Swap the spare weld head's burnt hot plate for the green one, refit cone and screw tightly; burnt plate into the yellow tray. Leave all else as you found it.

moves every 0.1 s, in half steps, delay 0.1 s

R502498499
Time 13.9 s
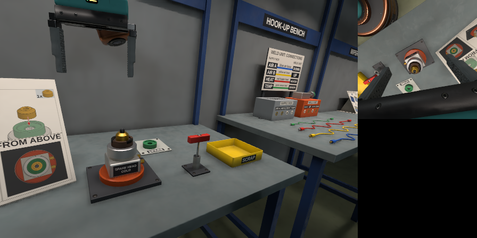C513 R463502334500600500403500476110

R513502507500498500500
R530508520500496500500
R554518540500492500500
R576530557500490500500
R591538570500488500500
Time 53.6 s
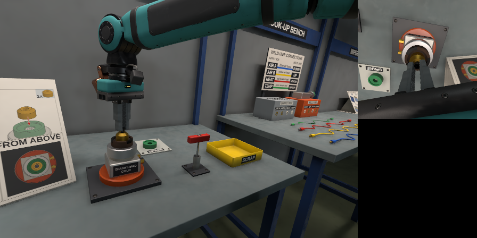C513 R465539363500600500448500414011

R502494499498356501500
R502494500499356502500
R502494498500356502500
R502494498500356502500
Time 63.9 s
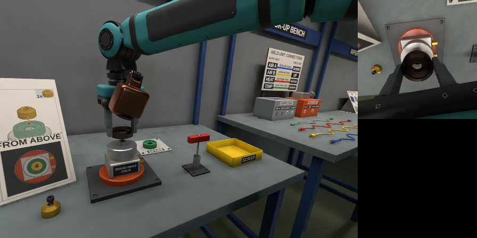C513 R465540363501600500579500561057

R572400535500516500500
R597440550500522500500
R613482558500526500500
R621512560500528500500
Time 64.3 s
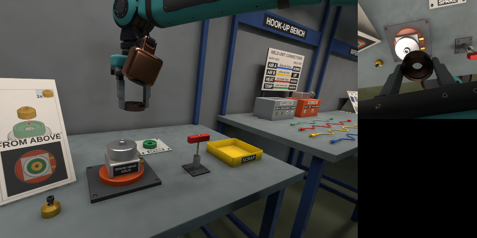C513 R474523368500600500583500555057

R623528560501530498500
R624536561501530498500
R623540562501528498500
R624542562503528499500
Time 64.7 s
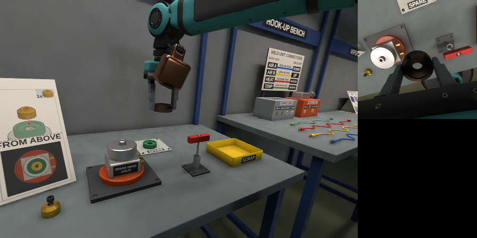C513 R494526378500600499591500541057

R622542561503528499500
R622542563503528499500
R623540563500528500500
R624542562500528500500
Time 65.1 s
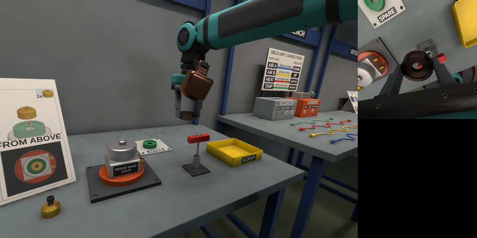C513 R513533388500600500596500526057

R623542563500530498500
R623542561502530498500
R622542562502530498500
R623540562502528498500
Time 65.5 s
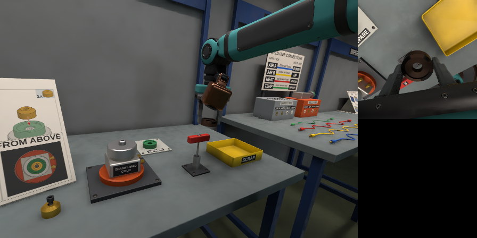C513 R533540399500600499599500510057

R623540561500528498500
R621542562500528498500
R607546554500526498500
R585550543502520498500
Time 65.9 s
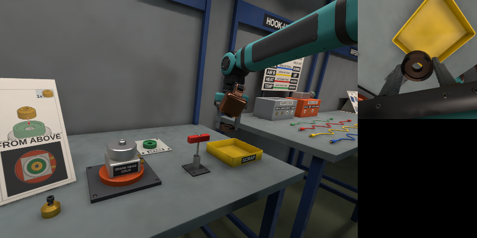C513 R552547409499600499600501494057

R555544527502512498500
R528530512
hold
R502502500
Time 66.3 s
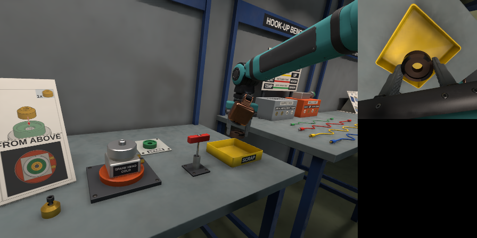C513 R564554415500600500599500485057

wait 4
R498498498
hold
hold
hold
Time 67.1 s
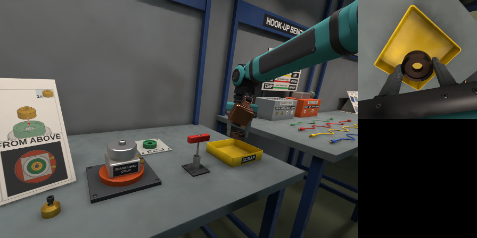C513 R564555415500600500599500485057

hold
R500512498
R500530498
R500552498
R502566500
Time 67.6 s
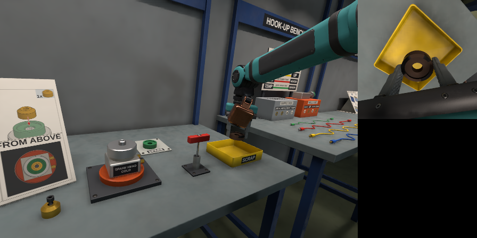C513 R564557415500600500599500485057

R502570498
R502568498
R500556498
R500542498
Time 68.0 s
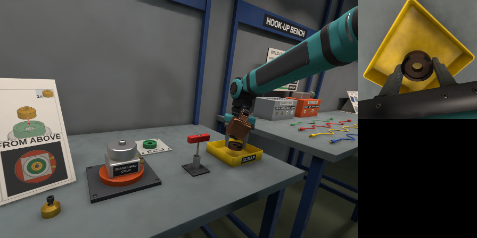C513 R564568415500600500599500485057

R500524498
hold
hold
hold
